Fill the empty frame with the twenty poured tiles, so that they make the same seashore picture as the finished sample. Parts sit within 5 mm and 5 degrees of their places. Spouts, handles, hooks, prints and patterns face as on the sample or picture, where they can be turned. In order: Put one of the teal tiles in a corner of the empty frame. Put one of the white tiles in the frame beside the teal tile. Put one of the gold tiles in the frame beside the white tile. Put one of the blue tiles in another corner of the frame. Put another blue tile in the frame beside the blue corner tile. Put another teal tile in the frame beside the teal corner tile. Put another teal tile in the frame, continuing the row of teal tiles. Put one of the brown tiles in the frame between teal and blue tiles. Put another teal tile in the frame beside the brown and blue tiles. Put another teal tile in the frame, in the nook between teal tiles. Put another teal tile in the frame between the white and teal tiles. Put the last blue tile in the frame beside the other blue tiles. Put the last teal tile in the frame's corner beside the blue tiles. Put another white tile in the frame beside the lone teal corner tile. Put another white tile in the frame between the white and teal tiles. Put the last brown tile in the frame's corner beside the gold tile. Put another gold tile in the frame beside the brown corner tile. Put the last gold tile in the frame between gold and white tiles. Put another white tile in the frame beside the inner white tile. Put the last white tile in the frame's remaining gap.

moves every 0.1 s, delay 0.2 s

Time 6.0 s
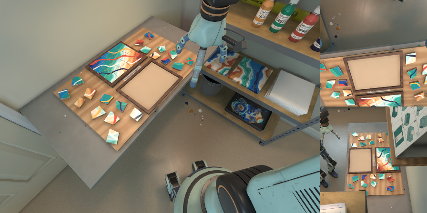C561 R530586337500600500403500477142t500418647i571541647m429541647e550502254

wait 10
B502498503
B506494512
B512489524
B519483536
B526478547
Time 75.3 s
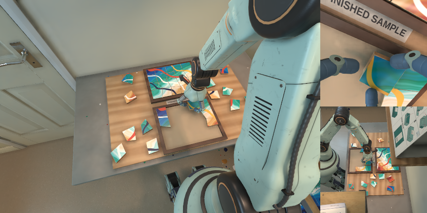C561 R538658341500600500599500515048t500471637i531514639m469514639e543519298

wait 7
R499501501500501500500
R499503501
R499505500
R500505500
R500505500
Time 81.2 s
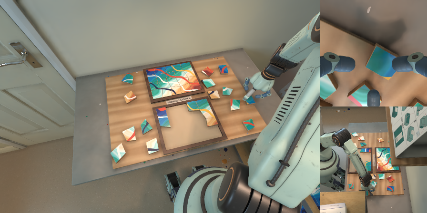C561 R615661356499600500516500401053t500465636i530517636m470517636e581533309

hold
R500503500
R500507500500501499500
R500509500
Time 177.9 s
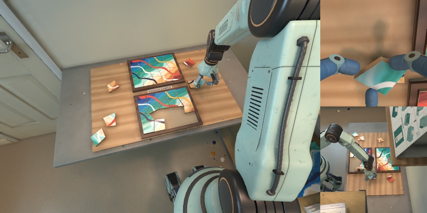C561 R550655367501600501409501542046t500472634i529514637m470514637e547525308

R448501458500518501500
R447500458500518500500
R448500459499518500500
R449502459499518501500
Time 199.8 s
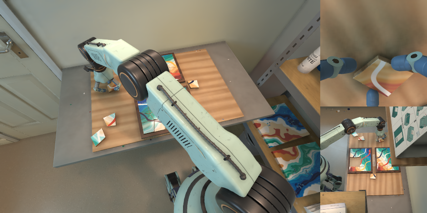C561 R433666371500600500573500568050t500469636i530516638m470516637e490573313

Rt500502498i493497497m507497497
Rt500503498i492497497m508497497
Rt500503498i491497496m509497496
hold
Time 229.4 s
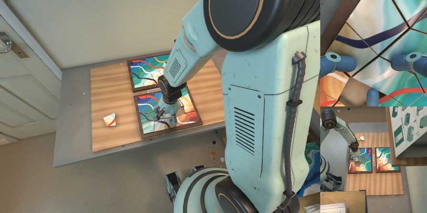C561 R510662328500600500461500592053t500466638i530516638m469517638e529520296

R500493500
R500495499
hold
Ri500500499
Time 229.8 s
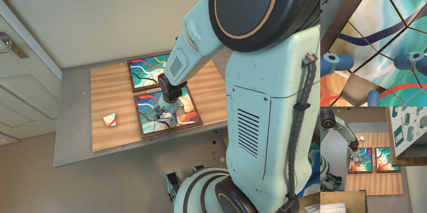C561 R510659328500600501461500592058t500463639i532519639m468519638e530518294

hold
R499499500t500499502i501500501m499500502
R494493500
R486487498
R473488496
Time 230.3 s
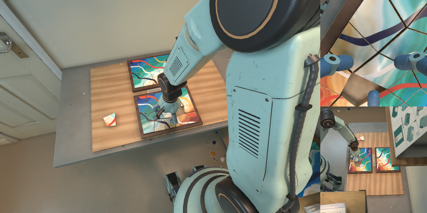C561 R510659328500600500461500592060t500462639i533519639m467519639e530518294

R460493495
R448497493
R439499492499501501500
R434500491
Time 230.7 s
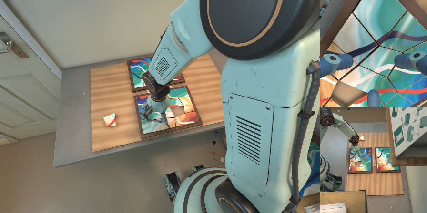C561 R493655326501600501461500592060t500462640i533519640m467519640e524518290

R433500491
R434500491500501500500
R436501491
R444505492
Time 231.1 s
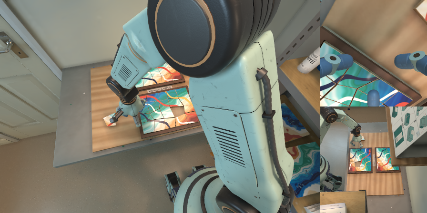C561 R465655322501600500462500593060t500462640i533519640m467519640e510524290

R453508493
R468513496
R481515498
R492510499
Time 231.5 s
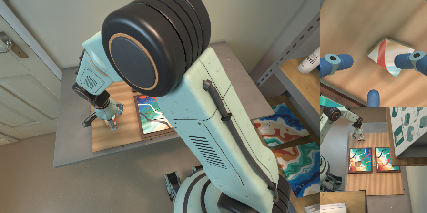C561 R444658319501600500462500593060t500462640i533519640m467519640e498533289

hold
R500500500500500501500
hold
R500501500
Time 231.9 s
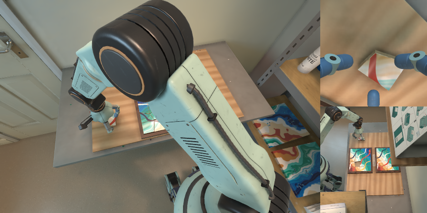C561 R442661318501600500462500593060t500462640i533519640m467519640e496535290

R500504500
R501507501
R501509501
R500509500
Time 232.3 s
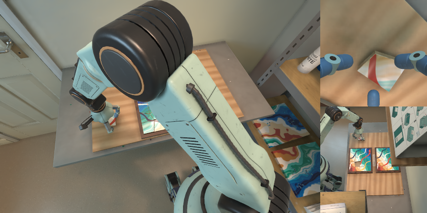C561 R442662319500600500462500593060t500462640i533519640m467519640e496535290

R500507500
R500504500
hold
hold
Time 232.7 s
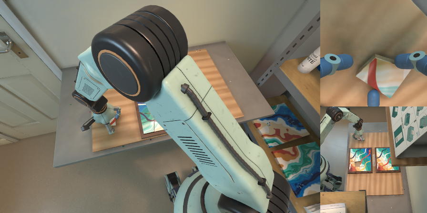C561 R442665319500600500462500593060t500462640i533519640m467519640e494537291

R499500501t500502498i495497493m505497493
Rt500511493i490494493m510495492
Rt500506497i497498500m502499500
Rt500504498i494498501m505498501
Rt500502499i491497499m509497500
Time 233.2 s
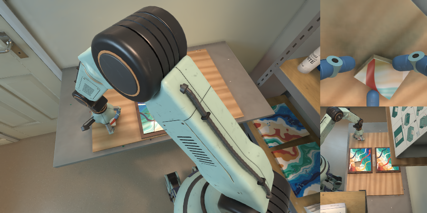C561 R442666319500600500462500593052t500468637i531516636m469516636e494537291

Rt500503499i491496498m509496498
hold
Rt500501500
hold
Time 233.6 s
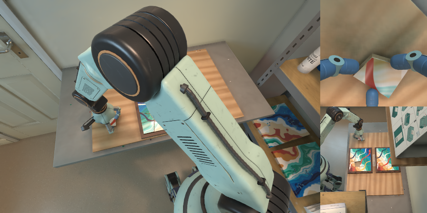C561 R442665319500600500462500593048t500471635i531514638m469515638e494537291

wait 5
R500497500
R501491500
R507482501500497500500
R515475503500493500500i491499497
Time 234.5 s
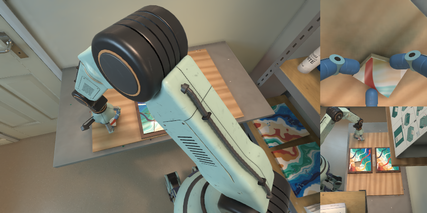C561 R442664319500600500462500593048t500472635i530514638m469514638e495536291

R529478506500486500500
R541487508500480500500
R554494510500474500500
R562499511500470500500
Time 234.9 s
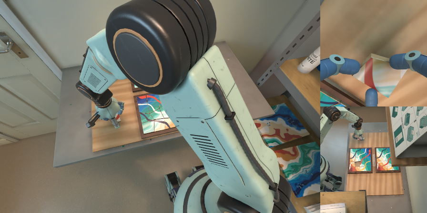C561 R454655321499600500445500583048t500472635i530514638m469514639e505528290

R565501512500467499500
R565500512500467499500
R565500512500467499500
R566501512500467499500
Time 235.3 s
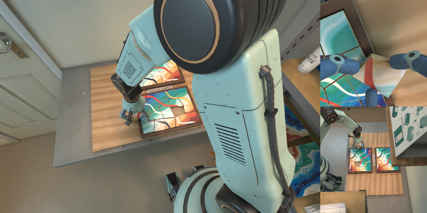C561 R477655326499600500416499555048t500472635i530514638m469514639e515522291

R567501513500466499500
R564501512500468499500
R557503511501471499500
R547506509501476499500
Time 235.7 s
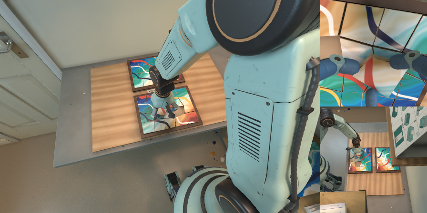C561 R506655331499600499400499508048t500472635i530514638m469514639e529518292

R532509507500483499500
R520510504500490499500
R509507502
hold
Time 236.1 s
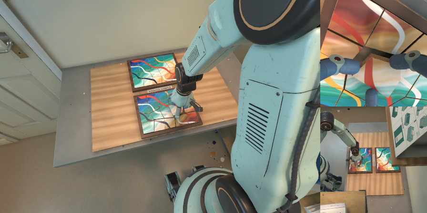C561 R525658335499600499403499476048t500472635i530514638m469514639e538518296

R500500500500499500500
hold
hold
hold
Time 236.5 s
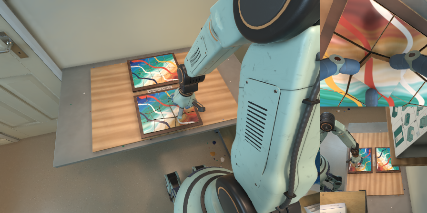C561 R526659335499600500403499474048t500472635i530514638m469514639e538518296

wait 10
R500500500500501500500
R500501501500502499500
R500502501
R500504500500501500500
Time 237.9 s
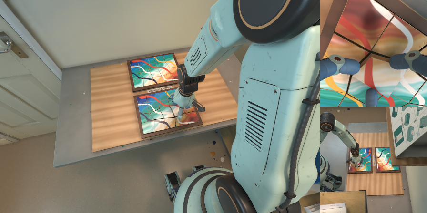C561 R526659335500600500403500475048t500472635i530514638m469514639e537518297

R500505500
R500506500
R500505501
R500503500
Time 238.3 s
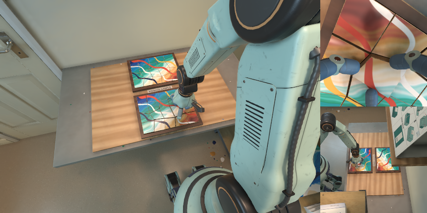C561 R526661335500600500403500476048t500472635i530514638m469514639e537519298

R500502500
hold
hold
hold
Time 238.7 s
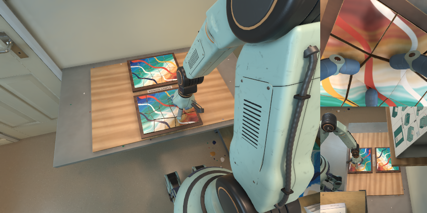C561 R526662335499600500403499476048t500472635i530514638m469514638e537520299

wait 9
R501500500i491498497
R502500500t500499500i493499498m508499498
Rt500496502i497502500m503502500
Rt500492504i502504501m499504501
R501498500t500492503i502505501m498504501
R500497500i503505501m498505501
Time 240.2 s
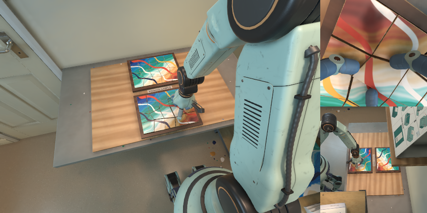C561 R526662335500600500403499476048t500471636i531514638m469515639e537520299

R500494500m498502500
R500492501i501501500m499501500
hold
R500499500t500499501
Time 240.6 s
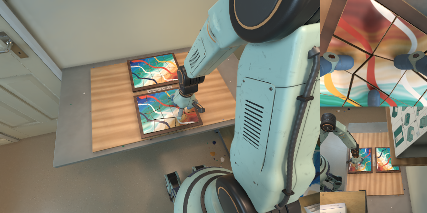C561 R526660335500600500403500476059t500463639i533519639m467519639e538519297

hold
hold
R499448497t500490507i510506507m490505507
R499402492t500486506i513507507m487507507
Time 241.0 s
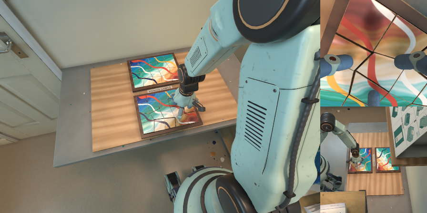C561 R526659335500600500403500476060t500462640i533519639m467519639e538518297

R499408482t500488505
R498445476t500493502i505503502
R497475478
R497492478
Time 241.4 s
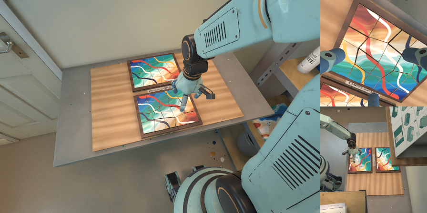C561 R525628331499600501403500476087t500449646i545526646m455526646e544506273

R498499482
R499500489
R499500495
hold
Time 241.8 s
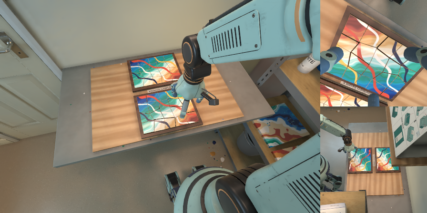C561 R525624322500600500403500476090t500447647i546527647m455526646e548503260

R500500500
hold
hold
hold
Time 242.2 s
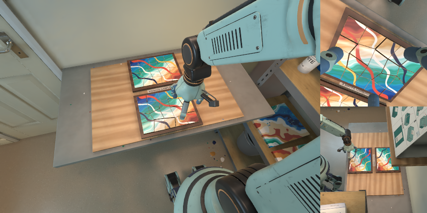C561 R524624321500600500403500476090t500447647i546527647m455526646e548503259

hold
hold
hold
hold
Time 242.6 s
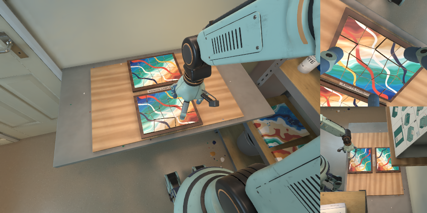C561 R524624321500600500403500476090t500447647i546527647m455526646e548503260

hold
hold
hold
hold
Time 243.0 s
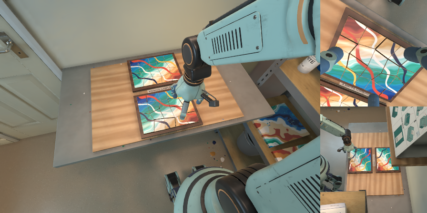C561 R524624321500600500403500476090t500447647i546527647m455526646e548503260

done
